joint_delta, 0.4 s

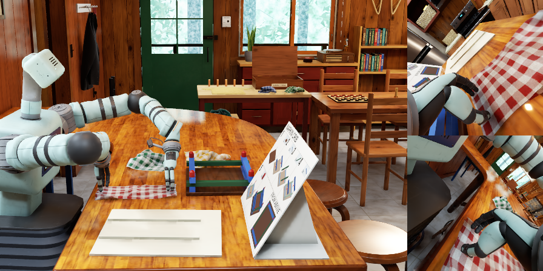R joints 99 59 -84 142 92 -48 36, 299 -17 1021, 0 0 -100, 4 100 0, 36, tips 13 15 104, 18 63 105, 4 62 105. L joints 100 47 -88 91 131 -52 -14, 526 3 1021, -1 0 -100, -14 99 0, 45, tips 13 -11 104, 18 -68 106, 3 -68 106. Torso joints 263. Base. Camera 695 -1695 1626, -3 97 -24, 100 3 0

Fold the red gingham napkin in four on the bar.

R536577516511571498507498t500500500i499499500m500500500 L547550480562474519602501t500500500i500500499m500500500 B500500500
